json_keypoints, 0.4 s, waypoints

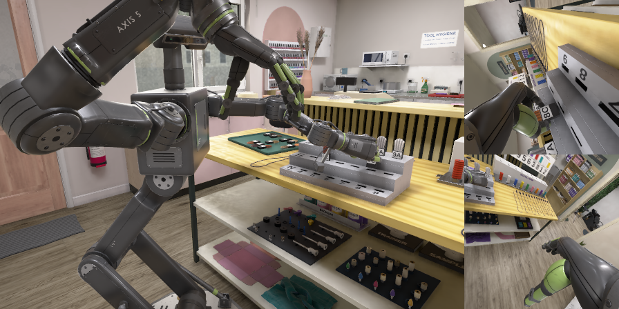R 290 -424 351, 0 0 -100, 100 0 0, 96, tips 15 -12 123, 21 106 124, 4 106 125, -13 107 122, -28 104 102. L 671 86 117, 60 67 -43, -75 67 0, 15, tips 15 -26 124, 15 -67 126, 7 -45 63, -10 -43 56, -22 -42 51. Base. Camera 297 -912 421, -10 95 -28, 99 10 -2
{"right": {"points": [289.7, -424.5, 470.7, 231.5, -424.2, 350.8, 347.5, -424.2, 350.6], "thumb": [14.9, -12.0, 123.1], "index": [21.1, 105.6, 124.2], "middle": [3.9, 106.3, 125.3], "ring": [-12.6, 106.7, 121.6], "little": [-28.2, 104.4, 102.2]}, "left": {"points": [598.7, 5.5, 168.4, 657.7, 98.1, 116.8, 683.9, 74.6, 116.7], "thumb": [15.2, -25.9, 124.2], "index": [15.4, -66.8, 125.7], "middle": [6.6, -45.3, 62.7], "ring": [-9.9, -43.0, 56.0], "little": [-21.6, -41.6, 51.2]}, "base": [0.0, 0.0, 0.000]}

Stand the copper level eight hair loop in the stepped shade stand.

{"right": {"points": [289.7, -424.8, 470.6, 231.6, -424.6, 350.7, 347.6, -424.6, 350.6]}, "left": {"points": [594.1, 5.9, 156.7, 662.2, 92.1, 107.5, 676.8, 78.5, 107.9], "thumb": [17.2, -36.9, 122.2], "index": [17.0, -54.1, 122.5], "middle": [6.6, -44.6, 62.7], "ring": [-10.2, -42.4, 56.1], "little": [-20.8, -40.8, 51.1]}, "base": [-0.2, 0.3, 0.000]}
